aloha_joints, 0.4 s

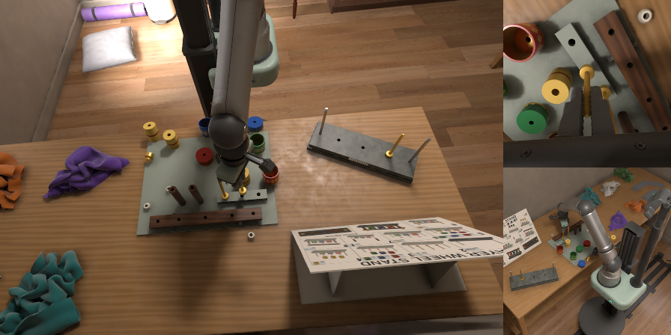R joints 82 33 -19 101 14 48 -79, -13 -519 142, 0 0 -100, -46 -89 0, 7. Torso joints 510. Base. Camera 45 -856 833, -3 47 -88, 100 -6 -6
[1.425, 0.575, -0.326, 1.770, 0.241, 0.831, -1.386, 0.06, 0.510, 0.000, 0.000, 0.000]

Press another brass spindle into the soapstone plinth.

[1.269, 0.445, -0.342, 1.827, 0.187, 0.897, -1.217, 0.00, 0.510, 0.000, 0.000, 0.000]
